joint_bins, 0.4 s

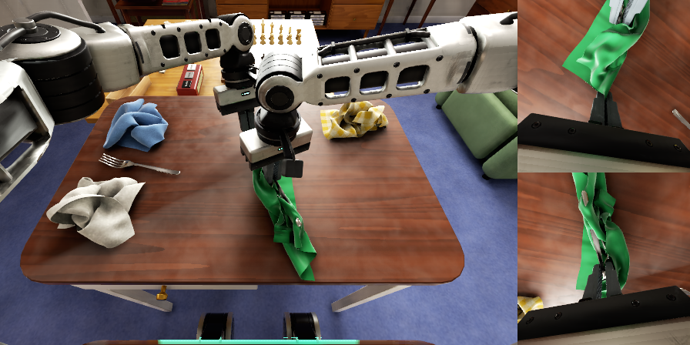R joints 90 20 -104 104 87 -77 -121, 384 -28 872, 0 0 -100, -42 91 0, 9. L joints 84 4 -99 47 110 -87 -117, 501 21 861, -31 -12 -94, -37 93 0, 2. Torso joints 397. Base. Head 0 54. Camera 113 0 1260, 58 0 -81, 0 -100 0

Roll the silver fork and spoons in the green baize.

128 128 128 128 128 128 128 0 131 134 129 134 126 129 129 0 128 128 128 128 128 128
